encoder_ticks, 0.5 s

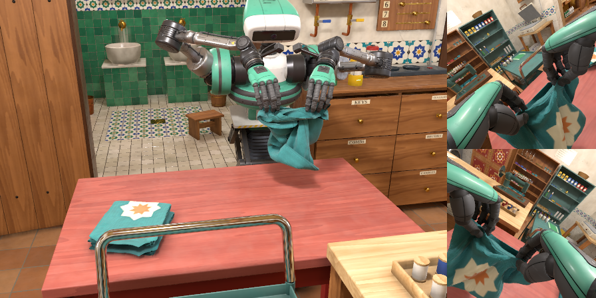R joints -29 139 57 103 87 -46 64, 607 -91 277, 20 20 -96, 97 10 22, 0, tips 15 47 121, 20 59 126, 5 57 125, -13 53 122, -28 55 109. L joints 113 35 -78 93 75 -63 44, 621 15 275, 14 -24 -96, -92 34 -21, 2, tips 15 -42 123, 20 -59 126, 3 -59 125, -13 -52 122, -28 -53 109. Torso joints 175. Base. Camera 1876 -392 644, -93 10 -36, 12 99 -1
1715,3633,2692,3225,3042,1529,2771,0,15,47,121,20,59,126,5,57,125,-13,53,122,-28,55,109,3330,2448,1157,3101,2901,1333,2551,2,15,-42,123,20,-59,126,3,-59,125,-13,-52,122,-28,-53,109,175,0,0,2048

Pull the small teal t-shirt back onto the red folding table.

1664,3619,2658,3252,3002,1545,2822,0,18,68,110,20,42,119,5,50,122,-13,52,122,-28,56,109,3278,2429,1123,3086,2907,1365,2537,0,19,-67,110,20,-39,118,4,-50,121,-13,-51,122,-28,-53,109,174,0,0,2048
